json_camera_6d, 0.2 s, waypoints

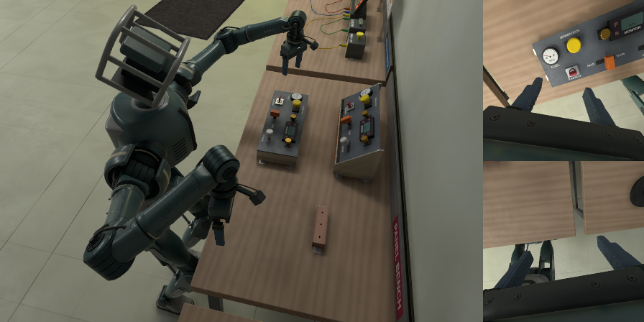R -42 147 930, 0 68 73, -15 72 -67, 110. L 207 -383 1552, -1 67 74, -73 50 -47, 70. Base. Camera 1107, 0 -68 -73
{"right": {"position": [-0.042, 0.147, 0.930], "rotation": [0.989, 0.105, -0.101, -0.145, 0.724, -0.674], "gripper": 0.110}, "left": {"position": [0.207, -0.383, 1.552], "rotation": [0.687, 0.541, -0.486, -0.727, 0.503, -0.468], "gripper": 0.070}, "base": [0.000, 0.000, 0.000]}

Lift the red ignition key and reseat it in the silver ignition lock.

{"right": {"position": [-0.041, 0.147, 0.930], "rotation": [0.989, 0.105, -0.101, -0.145, 0.724, -0.674], "gripper": 0.110}, "left": {"position": [0.184, -0.382, 1.539], "rotation": [0.687, 0.541, -0.484, -0.726, 0.499, -0.473], "gripper": 0.070}, "base": [0.000, 0.000, 0.000]}
